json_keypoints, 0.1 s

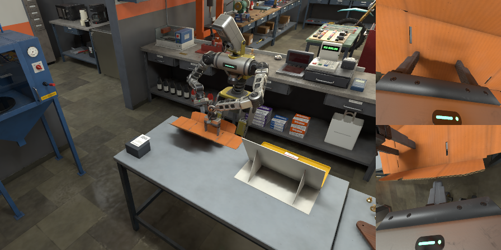R 302 -95 843, 36 47 -81, 21 -88 -42, 0. L 422 70 815, 0 0 -100, 5 -100 0, 90. Base. Camera 1669 894 1883, -63 -53 -56, -63 78 -3
{"right": {"points": [258.9, -150.8, 940.5, 299.6, -86.0, 847.6, 303.8, -103.7, 839.2]}, "left": {"points": [421.2, 69.7, 934.8, 424.7, 14.9, 814.8, 418.8, 124.4, 814.8]}, "base": [0.0, 0.0, 0.000]}

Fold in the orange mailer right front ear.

{"right": {"points": [274.1, -184.0, 935.0, 310.1, -116.1, 842.3, 312.9, -133.9, 832.6]}, "left": {"points": [419.8, 71.7, 922.9, 421.6, 16.8, 802.8, 417.0, 127.0, 803.0]}, "base": [-0.1, 0.0, 0.000]}
